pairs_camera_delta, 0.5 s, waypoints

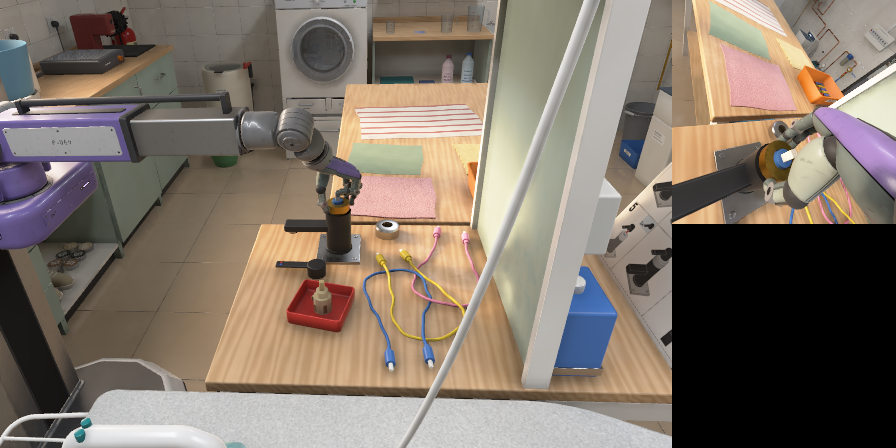R 5 -47 1145, 2 87 49, 79 -32 53, 49, tips 15 15 122, 24 79 123, 6 79 123, -8 31 78, -18 32 70. Base. Camera 670, -3 -86 -51

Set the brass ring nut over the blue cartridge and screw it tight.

position x=+1 y=+0 z=-1 rotation rx=+0.1 ry=-22.2 rz=-13.3 grip=-18 thumb thumb_x=+0 thumb_y=+11 thumb_z=-2 index index_x=-1 index_y=-6 index_z=+0 middle middle_x=+0 middle_y=-7 middle_z=-2 ring ring_x=+0 ring_y=-1 ring_z=-3 little little_x=+1 little_y=-1 little_z=-2 | base forward=+0 left=+0 turn_left=+0.0
